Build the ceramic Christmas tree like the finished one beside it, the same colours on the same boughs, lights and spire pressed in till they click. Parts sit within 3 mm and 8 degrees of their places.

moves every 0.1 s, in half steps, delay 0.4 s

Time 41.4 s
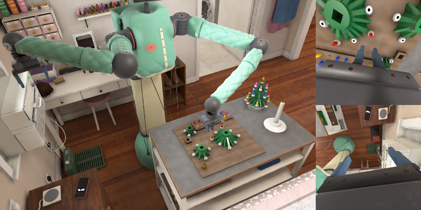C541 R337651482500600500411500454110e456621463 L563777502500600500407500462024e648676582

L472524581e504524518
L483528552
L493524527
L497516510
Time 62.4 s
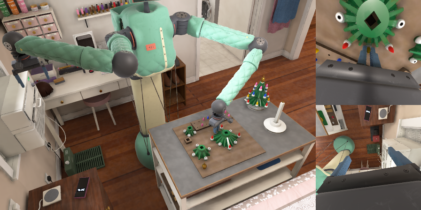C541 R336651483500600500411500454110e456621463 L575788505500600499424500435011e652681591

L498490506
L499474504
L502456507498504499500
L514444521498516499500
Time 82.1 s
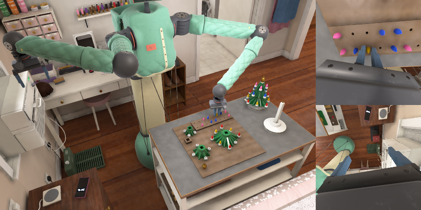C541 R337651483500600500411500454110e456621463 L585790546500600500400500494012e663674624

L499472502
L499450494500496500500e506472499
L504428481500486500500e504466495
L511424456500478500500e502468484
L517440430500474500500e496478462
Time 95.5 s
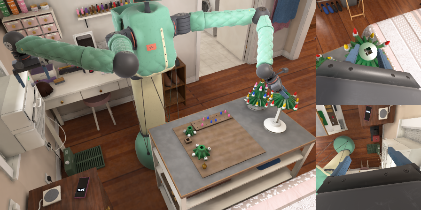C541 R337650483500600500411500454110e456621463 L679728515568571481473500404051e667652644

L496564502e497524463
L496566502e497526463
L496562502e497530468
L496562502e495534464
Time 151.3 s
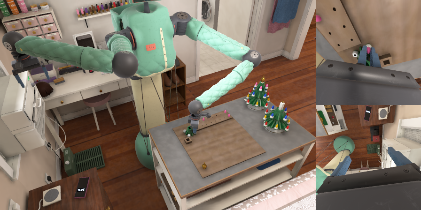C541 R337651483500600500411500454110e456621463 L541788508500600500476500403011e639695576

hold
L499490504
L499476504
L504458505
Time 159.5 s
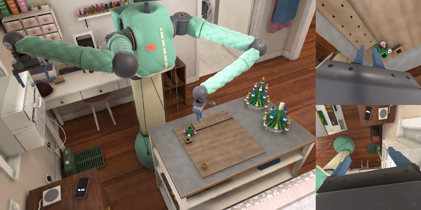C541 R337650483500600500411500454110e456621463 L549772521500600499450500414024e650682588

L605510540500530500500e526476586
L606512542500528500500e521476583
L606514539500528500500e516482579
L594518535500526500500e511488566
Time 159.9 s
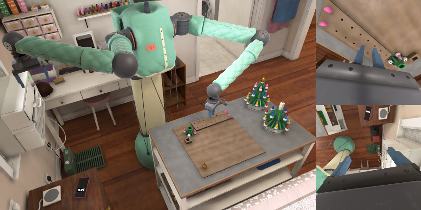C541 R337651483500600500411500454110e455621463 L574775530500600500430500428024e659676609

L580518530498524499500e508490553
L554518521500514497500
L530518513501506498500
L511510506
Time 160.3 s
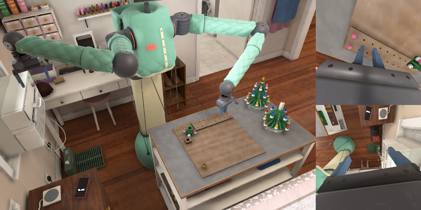C541 R337650483500600500411500454110e456621463 L596778538499600500417500444024e664671628

hold
hold
hold
hold
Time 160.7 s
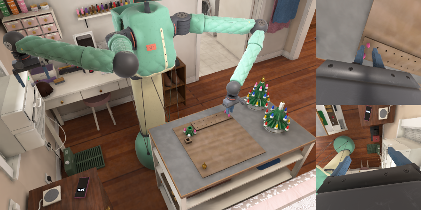C541 R337650483500600500411500454110e456621463 L606782541500600500413500451024e665670637

hold
L497498500
L496498499
hold
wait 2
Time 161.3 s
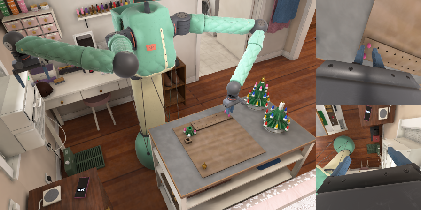C541 R337650483500600500411500454110e456621463 L607783542500600500413500451024e665670638

L498510503
L498522503
L499530502
L499524502
L499518502
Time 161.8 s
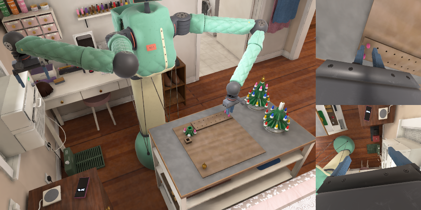C541 R337651483500600500411500454110e456621463 L606783541500600500413500451024e665670637

L499508502
hold
hold
L499498502500500500476
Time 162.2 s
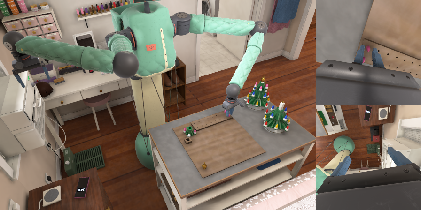C541 R337650483500600500411500454110e456621463 L606788541500600500413500451024e665672636

hold
hold
hold
L497494500
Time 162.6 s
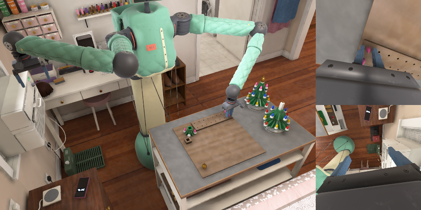C541 R337650483500600500411500454110e456621463 L606790542500600500413500451024e665673635

L497478500498502499500
L494456501498504499500e502480497
L481430496500512500500e503470490
L458416489500522500500e501470476
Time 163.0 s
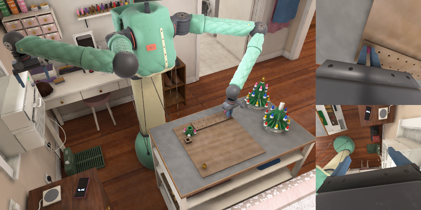C541 R337650483500600500411500454110e456621463 L606790542500600500413500451011e665673635

L428432479500528500500e497484448
L403454470500530500500e490496416
L387478464502530501500e482508390
L386492463502530501500e475514382
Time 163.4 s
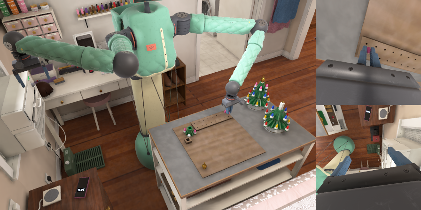C541 R337650483500600500411500454110e456621463 L604780541500600500410500457011e665669636

L385500464500532500500e469518380
L385500467500532500500e464520381
L387498468500530500500e457520381
L388498467500530500500e451518381
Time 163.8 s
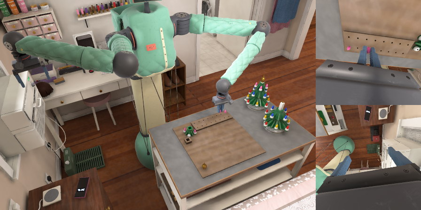C541 R337651483500600500411500454110e456621463 L584772534500600500403500476011e664667623

L386500465499530502500e442516380
L393506466499530502500
L403516470500528500500
L418526476500524500500
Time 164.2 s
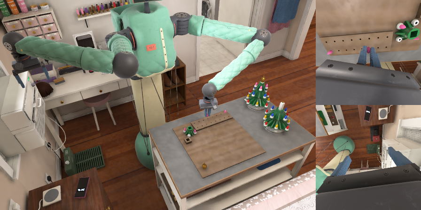C541 R337651482500600500411500454110e456621463 L561772527500600500400500498011e657671599

L448528486497516500500
L476526495
L494516501
L500504503500500500500
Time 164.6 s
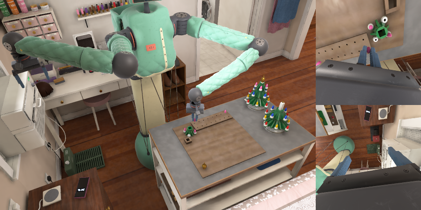C541 R336651482500600500411500454110e456621463 L540775520500600501402500519011e645674577

L500498503
hold
hold
hold
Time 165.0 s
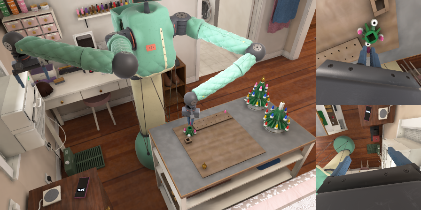C541 R337651483500600500411500454110e456621463 L535780518500600499403500524011e640679571

L502498504
L504498505e500496497
L504498505
hold
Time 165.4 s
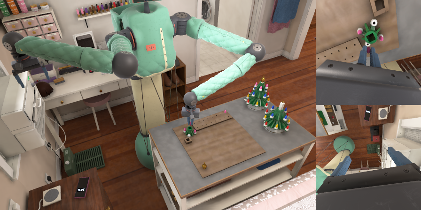C541 R336651482500600500411500454110e456621463 L535780518500600500403500524011e640679570

hold
hold
L502508501
L502520501
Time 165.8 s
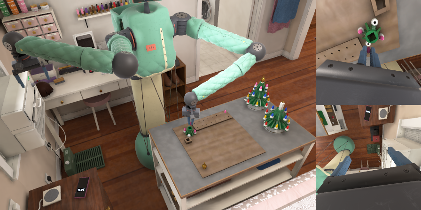C541 R337651483500600500411500454110e456621463 L535780518500600500403500524011e640678570

L500526503
L500524503
L500522503
L500516503
L500508503
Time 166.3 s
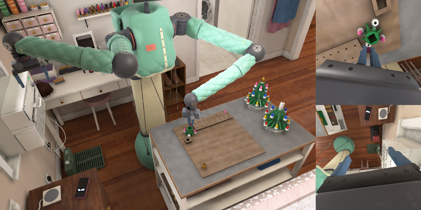C541 R337651482500600500411500454110e456621463 L535782518500600500403500524011e640680570

hold
hold
hold
L500518503
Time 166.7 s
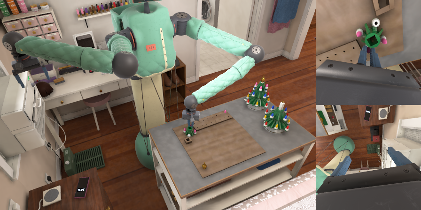C541 R337651483500600500411500454110e456621463 L535786518500600500403500524011e639683570

L500532503
L500528503e492514494
hold
L502510504
L502498504500500500513
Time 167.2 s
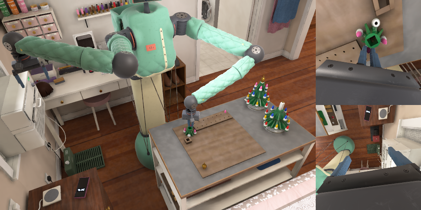C541 R337651483500600500411500454110e456621463 L535787518500600500403500524011e639683570

L502496504
L500496503500500500500
hold
L498492506
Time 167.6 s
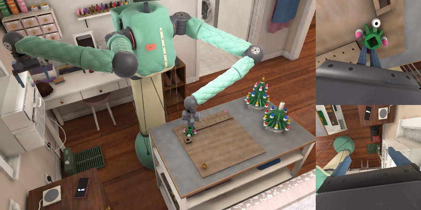C541 R336651483500600500411500454110e456621463 L535788518500600499403500524011e639683570

L501472506
L505450504
L522428511e526452519
L543420522
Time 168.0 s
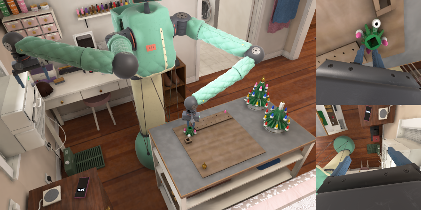C541 R337651482500600500411500454110e456621463 L535788518500600500403500524024e639683570

L570440540
L590470550
L604494555e555478601
L602508554e547480597
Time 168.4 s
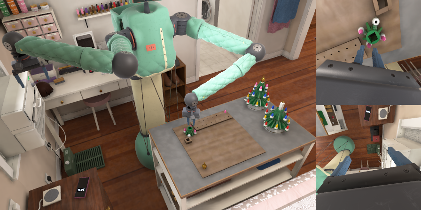C541 R337651482500600500411500454110e456621463 L537779519500600500403500524024e641678572

L602514554e544484602
L601514552e540490607
L601514552e534488605
L604516555e528488606
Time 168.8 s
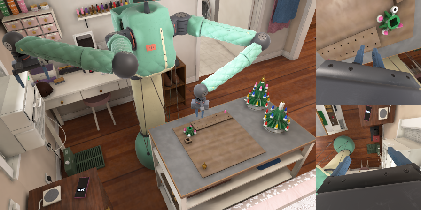C541 R337651483500600500411500454110e456621463 L554772527500600499403500524024e653670590

L604514555e522488604
L601516555e516492599
L590518550e510498584
L576520539e507496565
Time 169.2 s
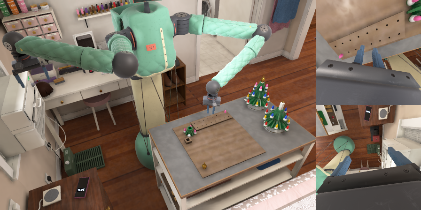C541 R337651483500600500411500454110e455621463 L572774536500600499403500524024e662667613

L551522528
L528518516
L510510507
hold
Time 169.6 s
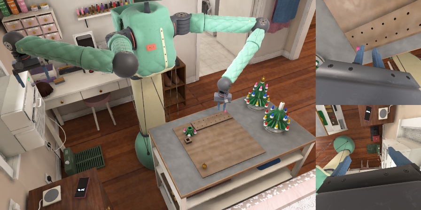C541 R337650483500600500411500454110e456621463 L595779548500600500403500524024e666665635

hold
hold
hold
hold
